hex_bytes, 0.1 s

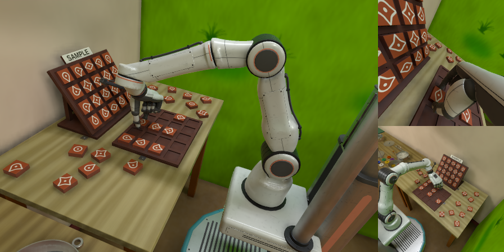R -124 563 868, 0 100 4, 31 -4 95, 29, tips 21 32 177, 21 100 178, 9 64 89, -14 61 80, -31 59 73. Base. Camera 602, 8 55 83, 99 -14 0

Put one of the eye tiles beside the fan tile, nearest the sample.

800805790800800800C4B7FF7F280080180E800800800800800800800800800800800800800
